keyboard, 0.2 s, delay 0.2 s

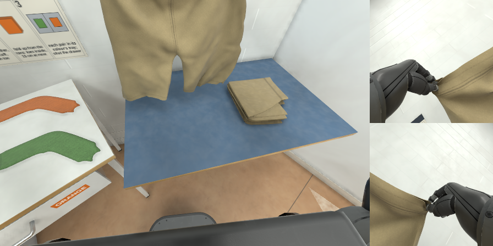R 142 -8 554, -30 57 76, -21 -82 53, 0, tips 13 40 103, 18 50 105, 3 41 106, -11 39 102, -23 40 92. L -194 -9 471, -1 57 82, 1 82 -57, 0, tips 13 -32 105, 18 -45 106, 4 -42 105, -11 -38 102, -23 -40 92. Base. Head -5 52. Camera 567, 0 79 61, 100 0 0

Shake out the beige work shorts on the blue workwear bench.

R> d2 f36 s10 L> d2 f37 s10
